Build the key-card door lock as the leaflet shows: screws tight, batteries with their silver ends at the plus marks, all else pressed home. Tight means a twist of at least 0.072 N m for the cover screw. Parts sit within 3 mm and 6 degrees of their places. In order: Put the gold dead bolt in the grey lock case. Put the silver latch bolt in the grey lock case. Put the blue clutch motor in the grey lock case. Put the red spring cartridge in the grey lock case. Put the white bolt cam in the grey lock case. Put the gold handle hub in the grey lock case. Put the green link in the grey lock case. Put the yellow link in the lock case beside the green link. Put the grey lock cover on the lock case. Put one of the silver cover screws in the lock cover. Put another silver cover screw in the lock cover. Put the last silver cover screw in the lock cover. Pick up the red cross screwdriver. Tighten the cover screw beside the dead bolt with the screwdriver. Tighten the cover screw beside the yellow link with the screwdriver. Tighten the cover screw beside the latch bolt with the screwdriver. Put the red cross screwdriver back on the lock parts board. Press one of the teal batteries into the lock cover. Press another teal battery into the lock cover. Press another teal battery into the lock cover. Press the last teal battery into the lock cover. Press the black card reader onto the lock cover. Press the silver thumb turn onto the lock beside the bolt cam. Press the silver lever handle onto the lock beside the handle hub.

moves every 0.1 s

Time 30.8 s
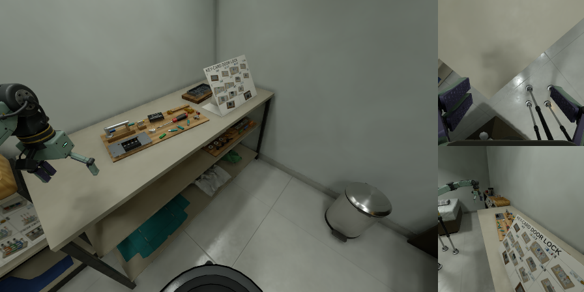C541 R389600334500600500599500510120e411551247

hold
R500499500
R500496500e500496500
R500495500e500495500
hold
hold
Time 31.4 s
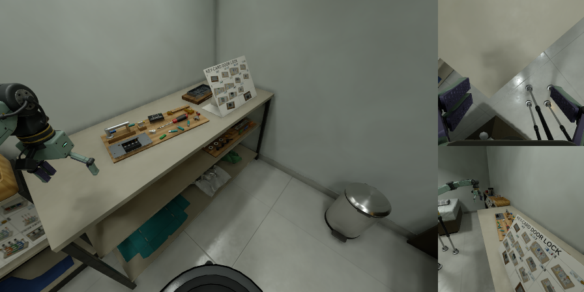C541 R389600334500600500599500510120e411551247

hold
hold
R506500501
R514500503
R527500506500499500500
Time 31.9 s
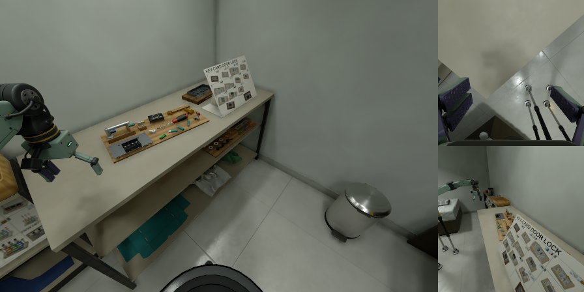C541 R393600335500600500599500511120e411551247

R537501509500498500500e501496502
R548501511500498500500e502492505
R556501513500498500500e503491508
R559501513500498499500e503492512
R560501513500498499500e503493516
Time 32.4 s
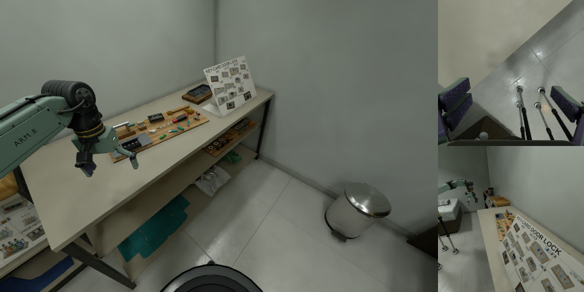C541 R420601341500600500599500515120e412548250

R561501514500498499500e503493520
R560501513500498499500e505492524
R560501514500498499500e504499529
R559502513500498499500e503508534
R560502514500498499500e505506537
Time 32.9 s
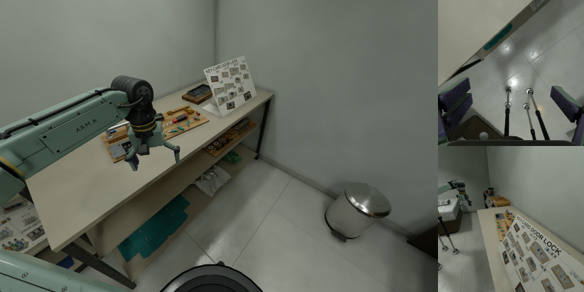C541 R452601348500600500598500518120e414546264

R561501514500498500500e510498538
R561501514500498500500e515493540
R559502513500498499500e514506543
R552501511e513511540
R544501510500499499500
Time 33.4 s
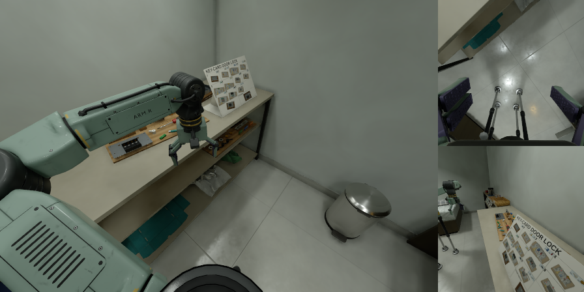C541 R482602354500600500598500522120e421547285

R531501507
R520501505501499500500
R509500502
hold
R500500500500500499500
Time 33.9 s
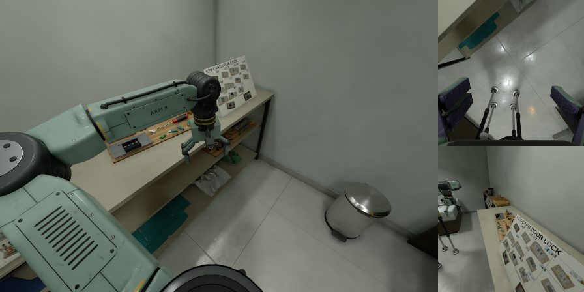C541 R489602356499600500597500523120e425547293

hold
hold
B502498501
B505496504
B508492507
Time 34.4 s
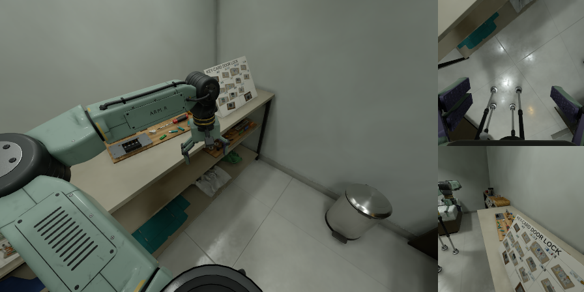C541 R489602356500600500597500523120e425547292

B512489509
B516485511
B519482514
B522480517
B525477519
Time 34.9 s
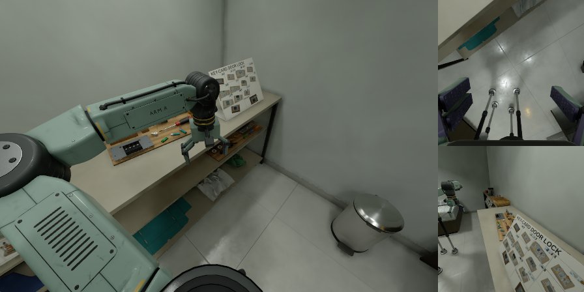C541 R489602356500600500597500523120e424547292

B529474521
B531471523
B534468526
B537467528
B540465529
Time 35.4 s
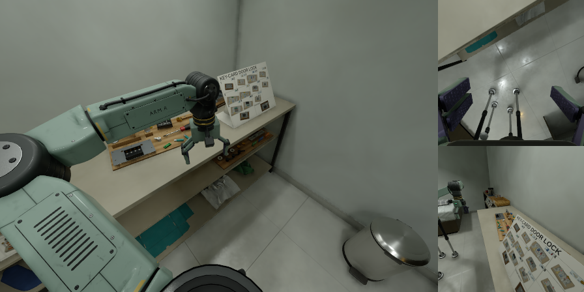C541 R489602356500600500597500523120e424547291

B541463530
B543460533
B545459534
B547458535
B548457535
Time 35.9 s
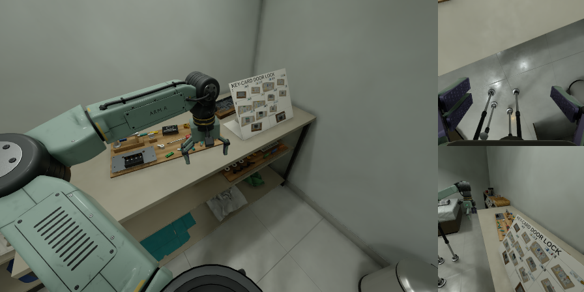C541 R489602356500600500597500523120e424547291

B549457536
B551455537
B550456537
B550455537
B550456537
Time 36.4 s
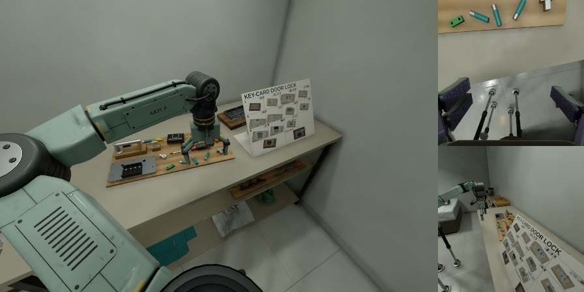C541 R489602356500600500597500523120e424547291

B550455537
B549456536
B548457536
B547458535
B546459534
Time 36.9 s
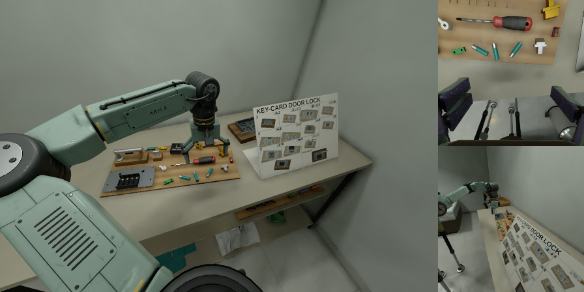C541 R489602356500600500597500523120e424547291

B546459533
B544461532
B541463531
B537466529
B535468526
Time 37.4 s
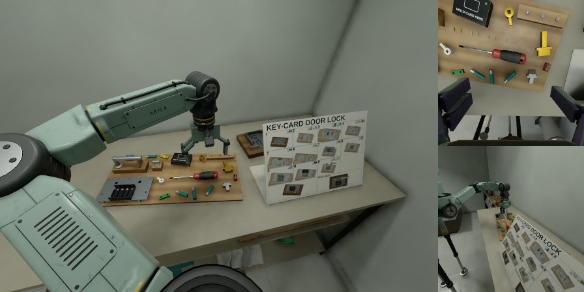C541 R489602356500600500597500523120e424547291

B533470524
B530473522
B527475521
B524478518
B521480516
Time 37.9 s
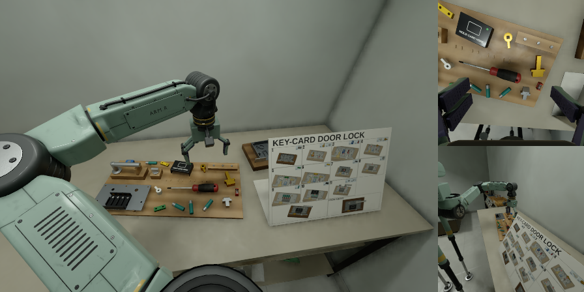C541 R489602356500600500597500523120e424547292

B518484513
B514487511
B510490508
B507493505
B504497502
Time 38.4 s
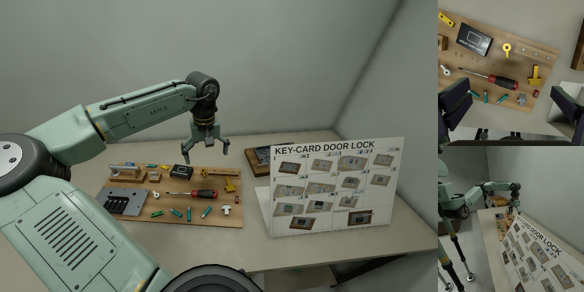C541 R489602356500600500597500523120e425547292

hold
hold
hold
hold
hold
R503504500500500500460
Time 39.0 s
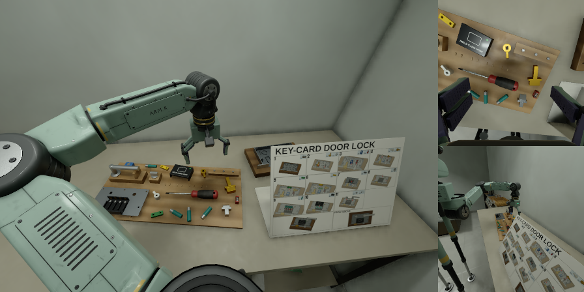C541 R489602356500600500597500523120e425547292

R508509500500500500460
R516518501500500500460
R523526501500500500460
R530535501500500500460
R534540501500500500460e515512526
